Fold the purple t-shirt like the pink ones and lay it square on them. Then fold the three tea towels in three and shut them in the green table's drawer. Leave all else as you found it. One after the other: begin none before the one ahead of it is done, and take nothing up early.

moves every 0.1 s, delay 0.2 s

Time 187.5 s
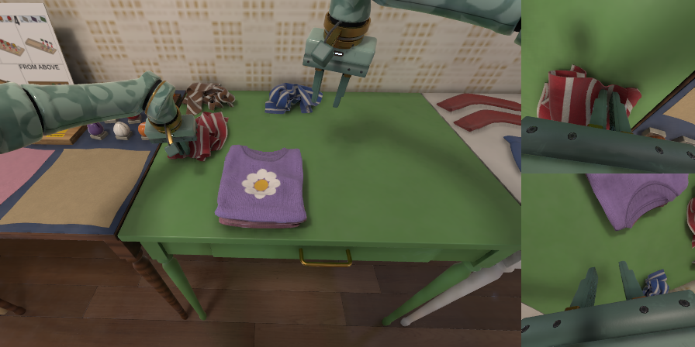C546 R534565365500598518406494534034e578514298 L446613378500595532400502492006e414538299 E500546

hold
hold
hold
L500495499499500499510
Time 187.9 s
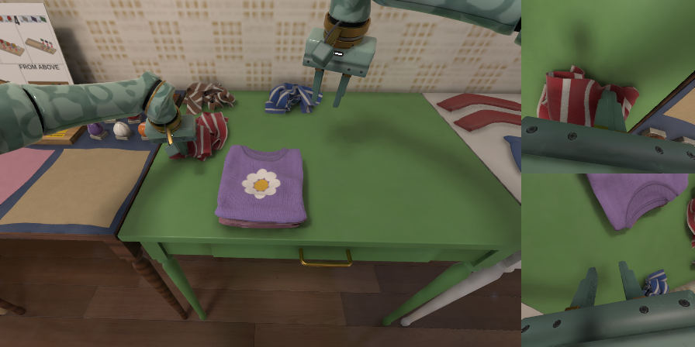C546 R534565365500598518406494534034e578514298 L446613378500595531400502492000e414538299 E500546

L500488499499500499514
L500483500
L501482498500500500506
L503482496499500500500
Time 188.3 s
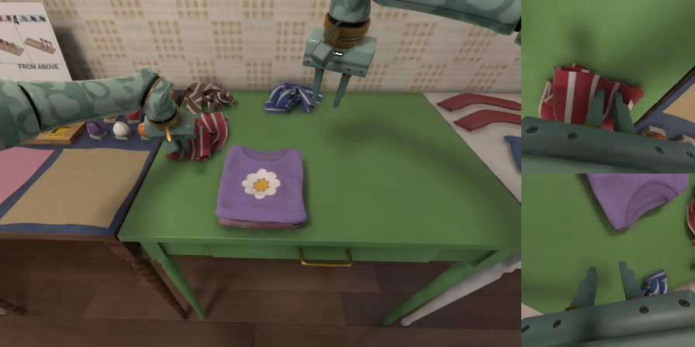C546 R534565365500598517406494534034e578514298 L446611377500595531400503492014e414537298 E500546

L506484494497500500505
L511484490495500500500
L515484487492500500505
L519485484490500500500
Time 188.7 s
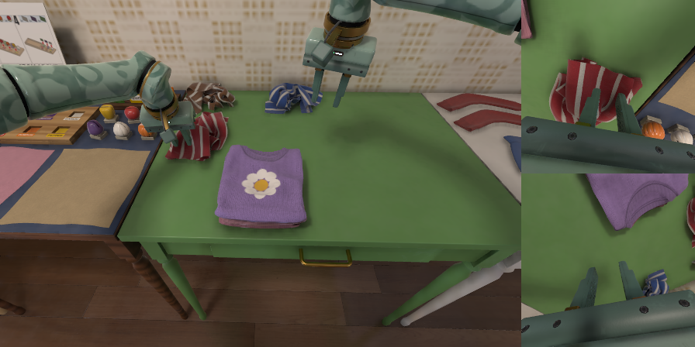C546 R534565365500598517406494534034e578513298 L447603376501596529400503492025e414532298 E500546

L521486482490500500500
L513491488494500500500
hold
L500500499
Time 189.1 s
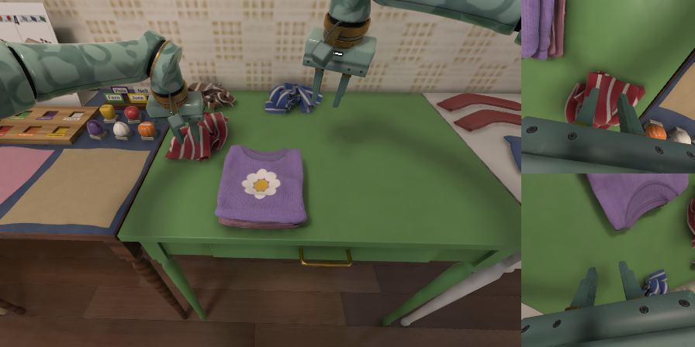C546 R534565365500598517406494534034e578514298 L455597370501599516400502491030e419528299 E500546

hold
hold
hold
L505507504504500501517
L509515508508500501524
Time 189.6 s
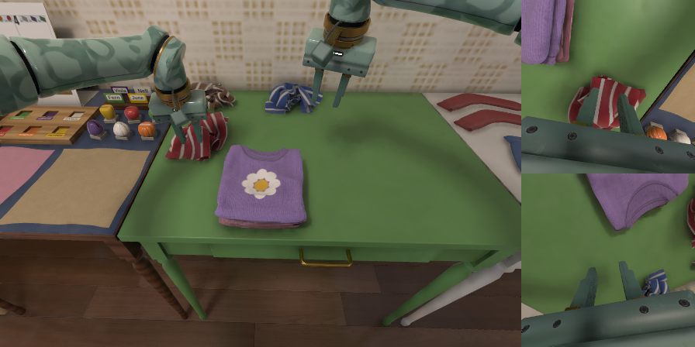C546 R534565365500598517406494534034e578514298 L456596369501599514400502491030e420527300 E500546

L509517508508500500500
L507515507507500499500
L504514506505500499500
L502513506503500500500
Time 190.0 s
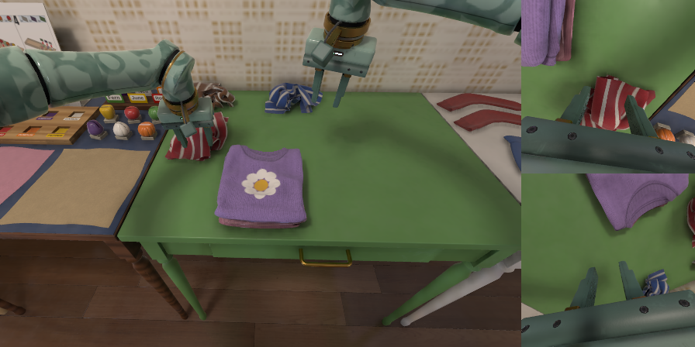C546 R534565365500598517406494534034e578514298 L459601372500597522400502492054e420530300 E500546

L502513505
L501512503501500500500
L500510501
L500509500
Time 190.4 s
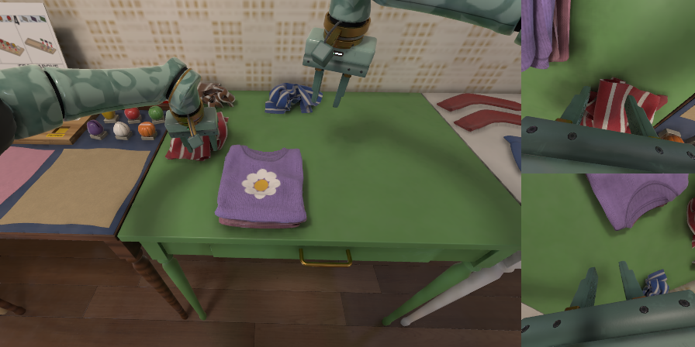C546 R534565365500598517406494534034e578514298 L460607374500596527400502492054e422535301 E500546

L500509500
L500508499
L500504499
hold
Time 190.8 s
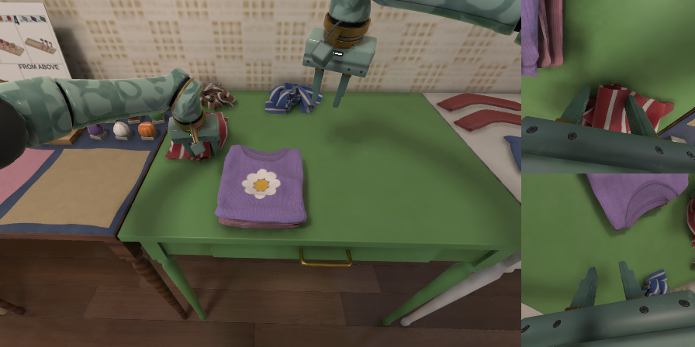C546 R534565365500598517406494534034e578514298 L460612375500596528400503492054e423538301 E500546

hold
L500502499500500500492
hold
hold
